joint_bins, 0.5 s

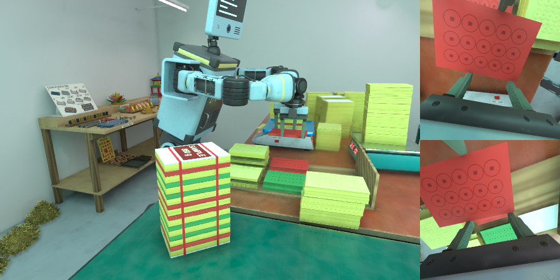R joints 105 31 -85 92 -97 93 -29, 529 -155 167, 1 -4 -100, 100 -2 1, 76. L joints 111 7 -95 85 -90 86 -13, 477 -26 166, 0 2 -100, -100 2 0, 75. Torso joints 448. Base. Camera 668 -1323 464, -40 87 -27, 91 41 -2

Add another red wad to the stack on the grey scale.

150 90 135 127 148 145 176 176 148 183 142 185 145 147 120 174 127 128 128 128
